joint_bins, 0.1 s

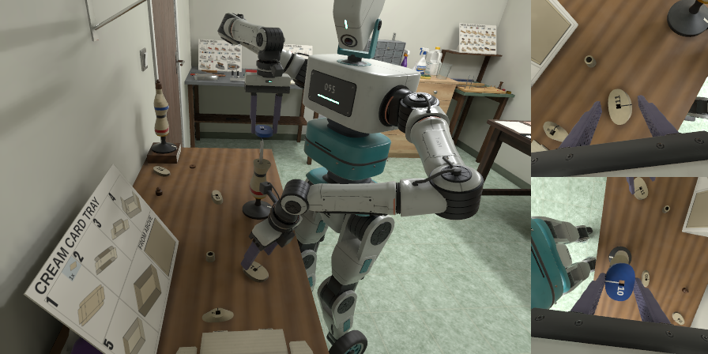R joints 119 29 -92 118 -62 89 21, 322 -77 308, 0 0 -100, 92 -38 0, 57. L joints 75 55 -94 102 -91 55 -30, 472 181 57, 11 -37 -92, -96 -28 0, 74. Torso joints 402. Base. Camera 821 744 667, -47 -74 -48, -86 50 7

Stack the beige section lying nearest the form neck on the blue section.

127 128 127 129 126 127 129 93 128 128 128 128 128 128 128 148 128 128 128 128
